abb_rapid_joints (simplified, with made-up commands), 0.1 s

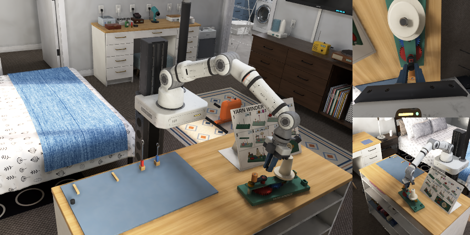R joints -8 57 59 -12 68 -67, 751 47 1002, -3 -20 -98, 98 -17 0, 17. Torso joints 594. Base. Camera 1436 -959 1811, -71 52 -47, 56 83 8
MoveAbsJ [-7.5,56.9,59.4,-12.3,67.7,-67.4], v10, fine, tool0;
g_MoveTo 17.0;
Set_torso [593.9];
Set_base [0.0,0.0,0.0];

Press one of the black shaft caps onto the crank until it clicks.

MoveAbsJ [-7.6,57.8,59.1,-12.3,66.9,-67.0], v80, fine, tool0;
g_MoveTo 0.0;
Set_base [-0.1,0.0,0.0];
